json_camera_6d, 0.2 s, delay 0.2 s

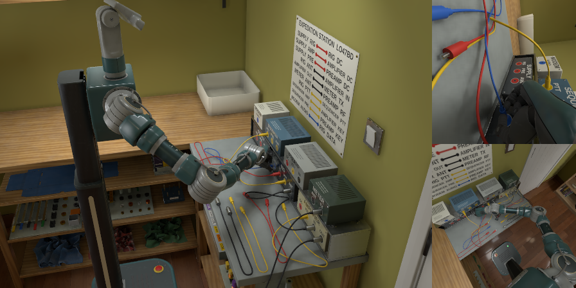R 227 96 1785, 65 53 55, -25 -53 81, 2, tips 18 35 107, 18 57 108, 7 46 63, -10 43 56, -22 42 51. Base. Camera 1031, -1 -86 -51
{"arm": {"position": [0.227, 0.096, 1.785], "rotation": [-0.721, 0.660, 0.210, -0.251, -0.531, 0.809], "gripper": 0.002, "thumb": [0.018, 0.035, 0.107], "index": [0.018, 0.057, 0.108], "middle": [0.007, 0.046, 0.063], "ring": [-0.010, 0.043, 0.056], "little": [-0.022, 0.042, 0.051]}, "base": [0.000, 0.000, 0.000]}

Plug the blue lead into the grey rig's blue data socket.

{"arm": {"position": [0.240, 0.092, 1.786], "rotation": [-0.687, 0.690, 0.225, -0.269, -0.531, 0.804], "gripper": 0.000, "thumb": [0.020, 0.058, 0.091], "index": [0.023, 0.036, 0.093], "middle": [0.007, 0.046, 0.063], "ring": [-0.010, 0.044, 0.055], "little": [-0.022, 0.042, 0.051]}, "base": [0.000, 0.000, 0.000]}
